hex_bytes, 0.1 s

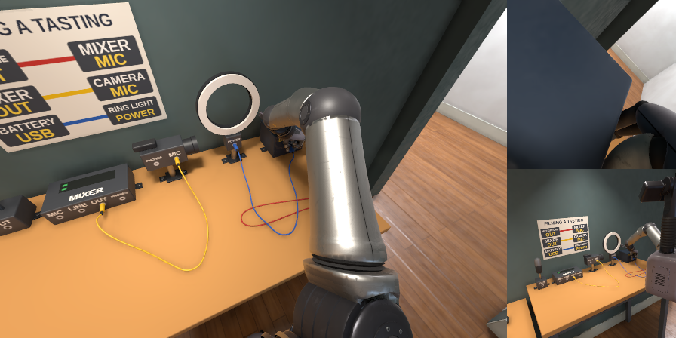R 138 510 601, -4 99 9, 92 0 39, 11, tips 12 28 104, 18 52 105, 7 51 105, -9 35 48. Base. Head -40 46. Camera 550, 0 72 70, 100 0 0

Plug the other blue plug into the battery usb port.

81080980180B7FC786FF9800800800800800800800800800800800800800800800800800
